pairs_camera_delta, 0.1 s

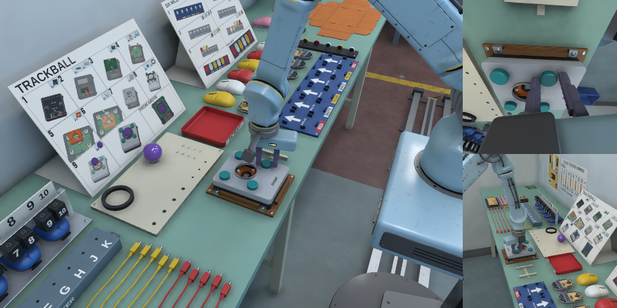R 72 15 945, 0 76 65, 98 13 -15, 30. Camera 680, 0 -76 -65

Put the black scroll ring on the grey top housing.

position x=-1 y=-4 z=-2 grip=+10
